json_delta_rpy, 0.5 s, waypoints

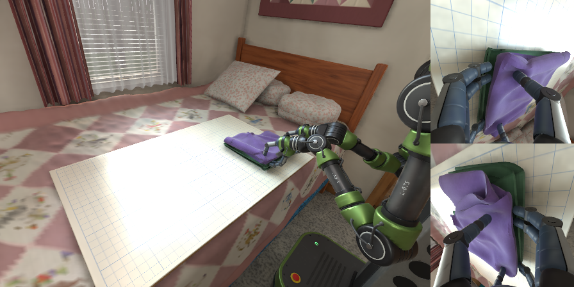R 465 -86 75, 50 -1 -87, -86 11 -50, 36, tips 0 -27 146, 12 26 146, -12 26 146. L 472 90 76, 50 -2 -87, 87 6 50, 36, tips 0 27 146, 12 -26 147, -12 -26 147. Base. Camera 144 853 614, 56 -64 -53, -71 -70 9

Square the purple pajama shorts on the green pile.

{"right": {"position": {"x": -1.5, "y": 0.9, "z": 6.1}, "grip": 0.41, "thumb": {"thumb_x": 0.0, "thumb_y": -8.7, "thumb_z": 0.0}, "index": {"index_x": 0.0, "index_y": 8.6, "index_z": 0.1}, "middle": {"middle_x": 0.0, "middle_y": 8.6, "middle_z": 0.1}}, "left": {"position": {"x": -2.1, "y": 0.3, "z": 6.0}, "grip": 0.40, "thumb": {"thumb_x": 0.0, "thumb_y": 8.2, "thumb_z": 0.1}, "index": {"index_x": 0.0, "index_y": -8.8, "index_z": 0.0}, "middle": {"middle_x": 0.0, "middle_y": -8.5, "middle_z": 0.0}}, "base": {"forward": 0.1, "left": 0.0, "turn_left": 0.0}}
